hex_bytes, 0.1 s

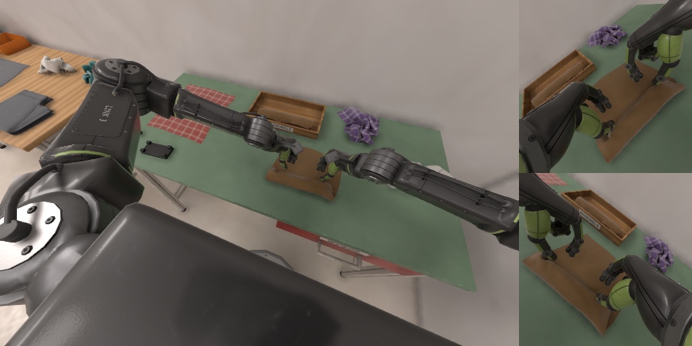R 217 508 316, -23 97 -2, 9 4 100, 23, tips 15 28 125, 23 66 125, 6 65 126, -10 40 66, -22 39 60. L 104 509 358, 16 97 -18, -61 -4 -79, 22, tips 15 -28 124, 23 -65 125, 6 -65 125, -10 -40 66, -21 -39 59. Base. Head 22 58. Camera 1428, 0 85 53, 100 0 0

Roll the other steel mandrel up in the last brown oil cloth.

8057B07EB77679D7B1C3A8008008008008008008008008008008008008008008008078467E98737AB84CC49800800800800800800800800800800800800800800800800800800800800
